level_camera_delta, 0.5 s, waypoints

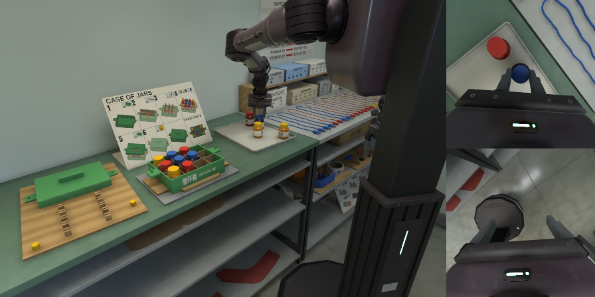R 636 544 1051, 0 100 0, 99 0 15, 110. L 168 473 1358, 4 94 34, 99 0 -11, 37. Base. Camera 1349, -2 43 90, 100 4 0

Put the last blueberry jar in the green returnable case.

R500500500500500500500 L492439485500500500463 B500500500
